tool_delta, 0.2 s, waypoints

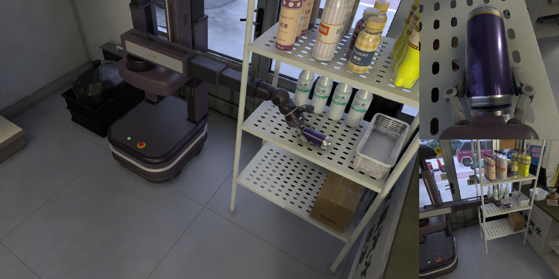R 400 892 908, 60 60 -53, -66 0 -75, 52. Camera 912, 0 71 71, 100 0 0

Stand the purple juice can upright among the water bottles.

R532501476500501499489
